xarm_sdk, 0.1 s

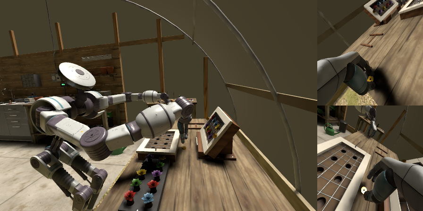R 893 -51 74, 0 0 -100, 7 100 0, 42, tips 22 27 153, 34 89 154, 9 89 154. L 751 606 21, 1 0 -100, -89 45 -1, 15, tips 22 -40 153, 34 -76 155, 8 -74 154. Base. Camera 950 -925 445, -22 96 -18, 98 21 -6
right.set_servo_cartesian([892.9, -50.6, 73.8, -180.0, -0.3, 176.2])
right.set_gripper_position(300)
right.move_thumb(21.6, 26.9, 153.4)
right.move_index(33.6, 89.4, 154.4)
right.move_middle(9.2, 89.4, 154.4)
left.set_servo_cartesian([750.9, 606.0, 20.7, -179.4, 0.1, -116.8])
left.set_gripper_position(106)
left.move_thumb(21.8, -39.9, 152.6)
left.move_index(34.3, -76.0, 154.5)
left.move_middle(8.4, -74.4, 153.6)
base.move(0.0, 0.0, 0.0)

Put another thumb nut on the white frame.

right.set_servo_cartesian([893.7, -51.8, 47.8, -180.0, -0.2, 176.2])
right.set_gripper_position(299)
right.move_thumb(21.6, 27.1, 153.4)
right.move_index(33.6, 89.6, 154.4)
right.move_middle(9.3, 88.9, 154.5)
left.set_servo_cartesian([751.3, 605.9, 20.5, -179.4, 0.1, -116.8])
left.set_gripper_position(0)
left.move_thumb(23.0, -58.1, 147.3)
left.move_index(32.4, -65.4, 151.3)
left.move_middle(8.2, -66.1, 150.3)
base.move(0.1, 0.0, 0.0)
